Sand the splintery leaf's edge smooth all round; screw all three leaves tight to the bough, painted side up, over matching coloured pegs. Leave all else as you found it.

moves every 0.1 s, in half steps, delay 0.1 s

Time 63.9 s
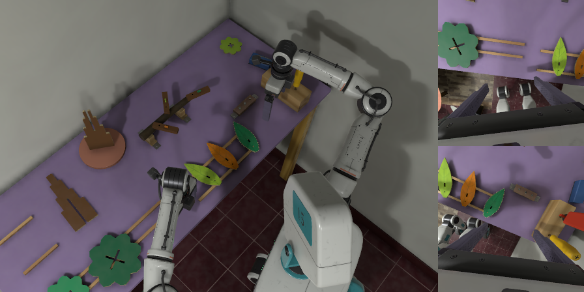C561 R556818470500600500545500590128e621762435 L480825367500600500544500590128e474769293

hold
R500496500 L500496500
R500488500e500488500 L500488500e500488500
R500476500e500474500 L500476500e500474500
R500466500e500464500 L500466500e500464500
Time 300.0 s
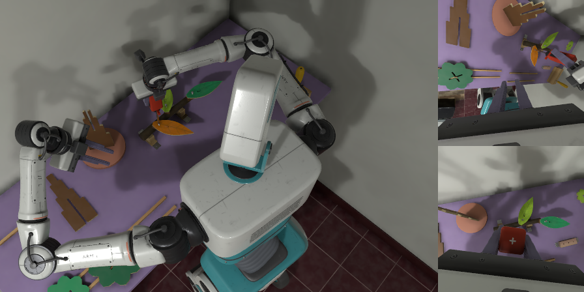C561 R453802461484594530589500546042e534739465 L429781395545586523528461588024e402765317

R500516500
hold
hold
R501518502
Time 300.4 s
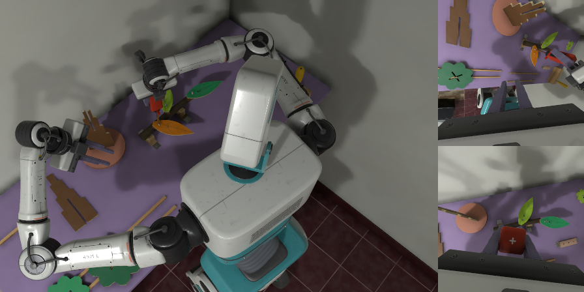C561 R453802461484594530589500546042e534740465 L429780394545586523528461588024e402765317

hold
hold
hold
R500518500
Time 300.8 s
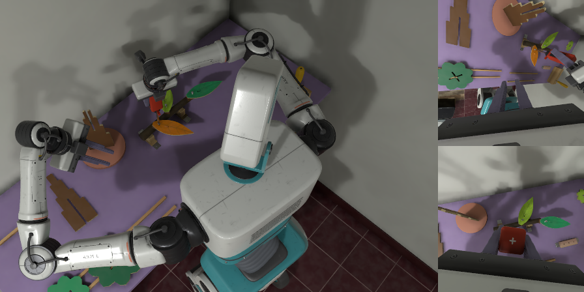C561 R453802461484594530589500546042e534740465 L429780394545586523528461588024e402765317

hold
hold
hold
R501516502
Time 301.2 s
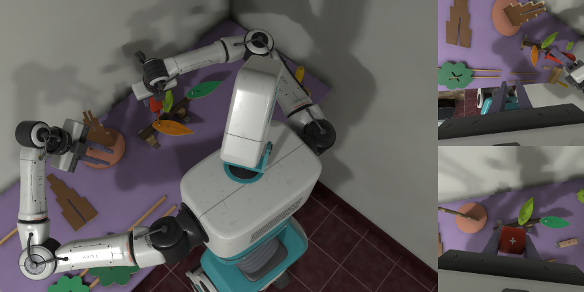C561 R453803461484594531589500546042e534740465 L429780394545586523528461588024e402765317

R501516502
hold
R500516500
hold
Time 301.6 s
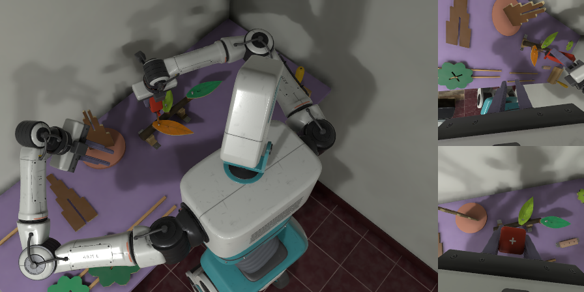C561 R453803461484594530589500546042e534740466 L429780394545586523528461588024e402765317

R500516500
R501516502
hold
R501516502
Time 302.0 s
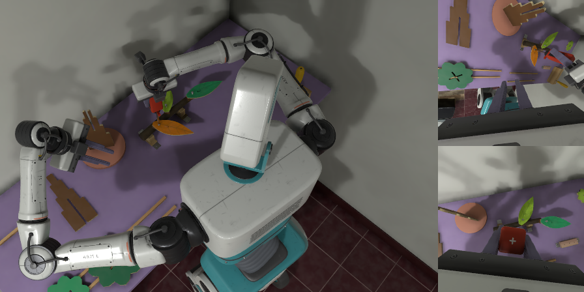C561 R453803461484594530589500546042e534740465 L429780394545586523528461588024e402765317

hold
R500516500
hold
hold
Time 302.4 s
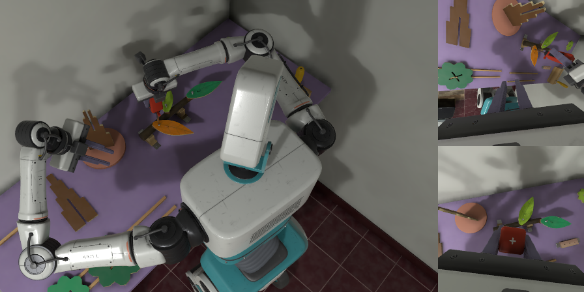C561 R453804461484594531589500546042e534740466 L429780394545586523528461588024e402765317

R501516502
hold
hold
hold
